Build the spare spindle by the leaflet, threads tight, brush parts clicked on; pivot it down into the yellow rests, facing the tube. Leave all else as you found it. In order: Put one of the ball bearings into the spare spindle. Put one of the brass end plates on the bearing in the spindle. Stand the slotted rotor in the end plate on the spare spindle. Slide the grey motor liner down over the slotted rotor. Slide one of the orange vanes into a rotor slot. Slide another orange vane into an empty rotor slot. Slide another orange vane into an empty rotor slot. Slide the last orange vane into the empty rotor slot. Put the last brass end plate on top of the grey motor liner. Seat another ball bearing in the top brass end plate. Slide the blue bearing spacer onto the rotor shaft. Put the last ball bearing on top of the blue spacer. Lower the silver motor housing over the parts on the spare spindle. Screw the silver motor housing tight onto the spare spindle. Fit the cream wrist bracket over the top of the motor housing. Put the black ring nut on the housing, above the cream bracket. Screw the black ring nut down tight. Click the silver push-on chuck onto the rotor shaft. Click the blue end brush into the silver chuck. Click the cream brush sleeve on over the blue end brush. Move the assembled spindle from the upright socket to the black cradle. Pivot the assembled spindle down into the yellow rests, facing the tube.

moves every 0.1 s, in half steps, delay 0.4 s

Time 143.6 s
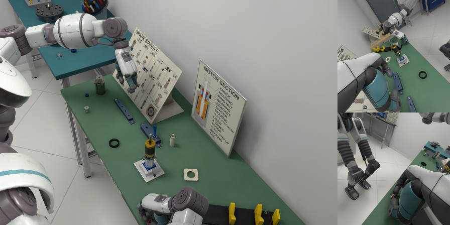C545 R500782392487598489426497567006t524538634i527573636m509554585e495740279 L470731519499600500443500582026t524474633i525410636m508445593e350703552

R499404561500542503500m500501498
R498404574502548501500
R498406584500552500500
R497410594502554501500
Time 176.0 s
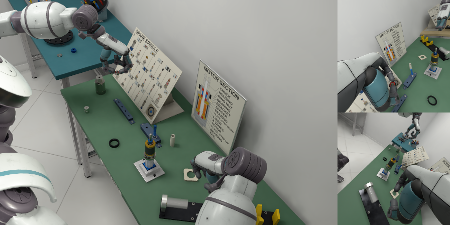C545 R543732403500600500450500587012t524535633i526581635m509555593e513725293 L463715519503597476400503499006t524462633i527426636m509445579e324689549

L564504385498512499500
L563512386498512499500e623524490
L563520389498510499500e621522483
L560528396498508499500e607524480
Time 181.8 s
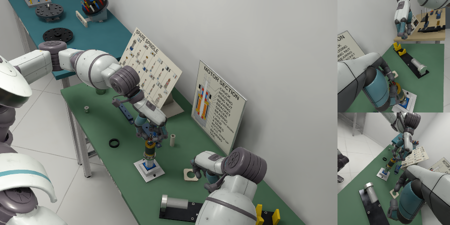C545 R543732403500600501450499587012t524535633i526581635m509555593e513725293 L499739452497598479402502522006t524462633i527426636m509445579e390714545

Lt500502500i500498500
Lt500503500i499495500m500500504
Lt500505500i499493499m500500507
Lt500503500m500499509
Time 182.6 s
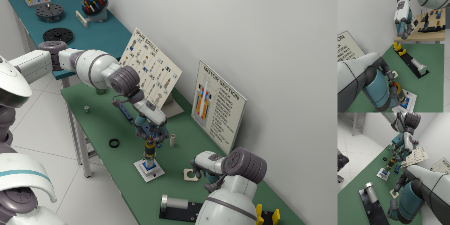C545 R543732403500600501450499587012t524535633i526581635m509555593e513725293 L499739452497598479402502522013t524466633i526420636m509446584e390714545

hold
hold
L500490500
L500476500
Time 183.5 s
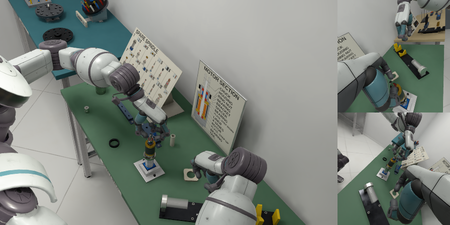C545 R543732403500600501450499587012t524535633i526581635m509555593e513725293 L498735452497598479402502522013t524465633i526418635m509446592e391713545

hold
L500498500
hold
L500500500
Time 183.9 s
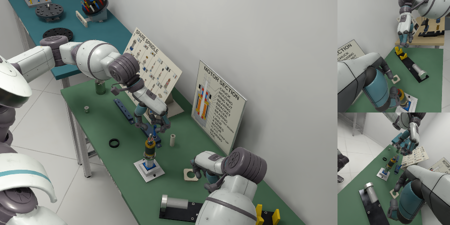C545 R543732402500600501450499587012t524535633i526581635m509555593e513725293 L498725452497598479402502522013t524465633i526418635m509446592e394708546

Lt500500501i500499502m500500501
Lt501507509i500490511m499499512
Lt501519518i500473519m498485539
Lt501536518i505460516m499459555
Lt500537510i507467507m501435546
Lt498529501i507483500m502441524
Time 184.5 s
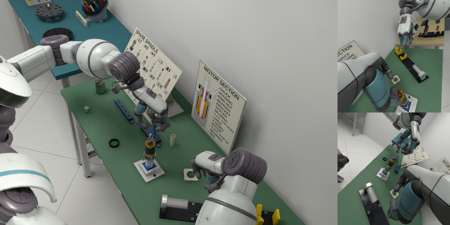C545 R543732403500600501450499587012t524535633i526581635m509555593e513725293 L499724452497598479402502522013t524465634i526418636m509446593e394708546

Lt497514498i504492498m502463505
Lt497507499i502496499m501483500
hold
Lm500497500
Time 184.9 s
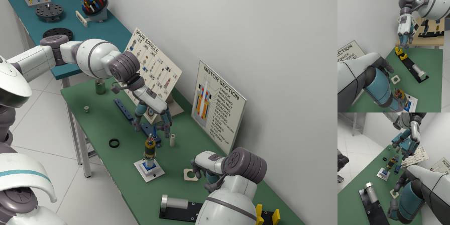C545 R543732403500600501450499587012t524535633i526581635m509555593e513725293 L499724452497598479402502522085t525499654i529378655m507409649e394708546

hold
hold
L490496515t500491502i500503501m500503500
L479494535502498501500t500488502i500506501m500507500
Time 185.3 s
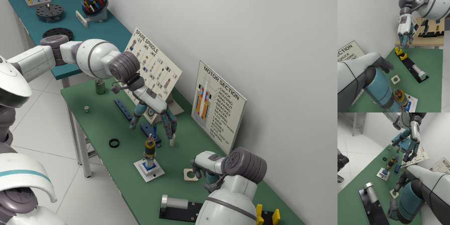C545 R543732403500600501450499587012t524535633i526581635m509555593e513725293 L499724452497598479402502522119t521514652i534370654m509370655e394708546

L462496559502494501500t500486501i500509501m500510500e432482522
L446502580503492500500t500488500i500510500m500511500e403480526
L437510598504490501500t500490500i500510500m500511500e380482525
L431516609504488501500t500490500i500510500m500511500e368480518
L428518612506486502500t500489500i500510500m500511500e362476513
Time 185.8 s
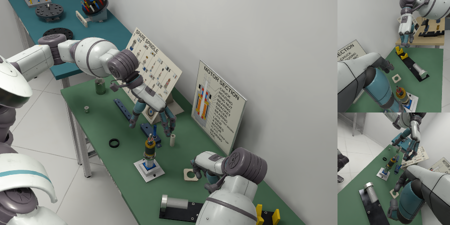C545 R543732402500600501450499587012t524535633i526581635m509555593e513725293 L497723456497598479402502521113t522507653i533373655m509373654e391707547

L428520612507486501500t500489500i500510500m500511500e368472502
L429522610509486502500t500489500i500510500m500511500e370468497
L429524610509484502500t500491500i500510500m500511500e374464489
L429524610507484504500t500499500i500511500m500506500e378458485
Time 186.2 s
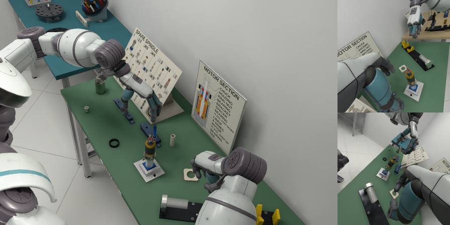C545 R543731403500600501450499587012t524535633i526581635m509555593e513725293 L484725476499598482401501514086t522493653i533387655m509387654e366703552

L429526610506484502500t500499500i500504500m500505500
L429528610507484501500t500498500i500504500m500504500
L429530610509482502500t500499500m500502500
L429530610509482502500t500495499i500504499m500503499
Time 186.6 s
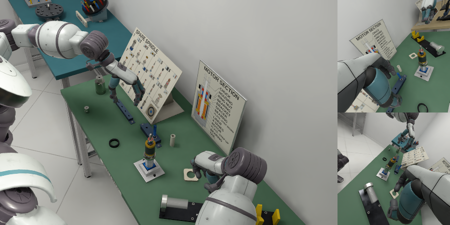C545 R543732403500600501450499587012t524535633i526581635m509555593e513725293 L469730500500599487400500503060t522480653i533399655m509400655e337696551

L431532609509484502500t500499500i500501500m500501500
L431534609507486501500
L432536607506486502500
L436538600506488502500
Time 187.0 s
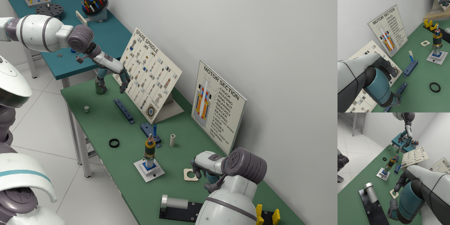C545 R543732403500600501450499587012t524535633i526581635m509555593e513725293 L454736524500600492400499490052t522478653i533406655m509406655e314687546

L443540591507490501500
L454538574506492499500
L464536556504494501500
L476532535
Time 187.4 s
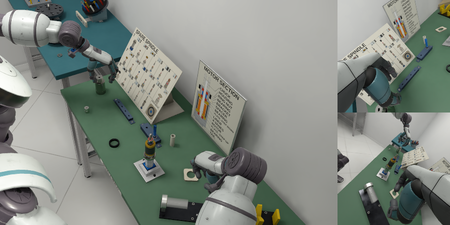C545 R543732402500600501450499587012t524535633i526581635m509555593e513725293 L437744550500600497402499478050t522477653i533407655m509407654e297676537

L486528520502498501500
L495516509
hold
hold
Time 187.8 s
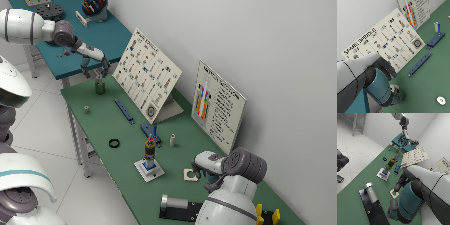C545 R543732403500600501450499587012t524535633i526581635m509555593e513725293 L428752565499600500404499473050t522477653i533407655m509407654e294673535

hold
L505502504
L510504510
L514506514
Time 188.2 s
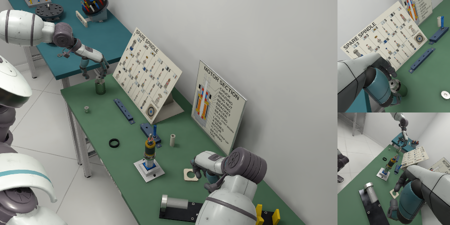C545 R543732403500600501450499587012t524535633i526581635m509555593e513725293 L427755567499600500404499473050t522477653i533407655m509407654e294673535

L516506516
L514508514
L513508513501500498500
L508512509
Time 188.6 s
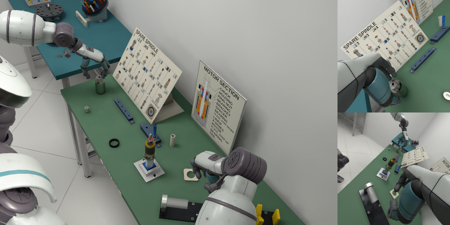C545 R543732403500600501450499587012t524535633i526581635m509555593e513725293 L429756568499600500404499473050t522477653i533407655m509407654e296675536

L505516507
L503520503
L502520501
L500516500
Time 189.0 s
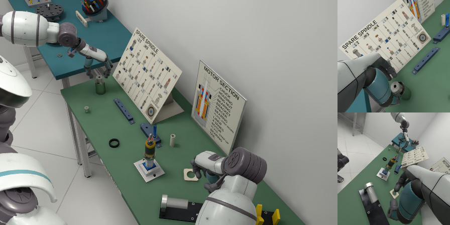C545 R543732403500600501450499587012t524535633i526581635m509555593e513725293 L431757571500600500404500473050t522477653i533407655m509407654e298677538

L500510500
L500506500498502499500
hold
hold
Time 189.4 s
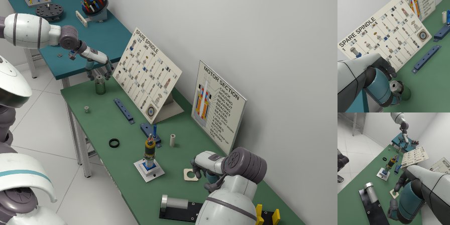C545 R543732403500600501450499587012t524535633i526581635m509555593e513725293 L432761571500600500404500473050t522477653i533407655m509407654e299678538

hold
Lt500497500i500505500m500504500
Lt500495500i500506500m500505500
Li500506500m500505500
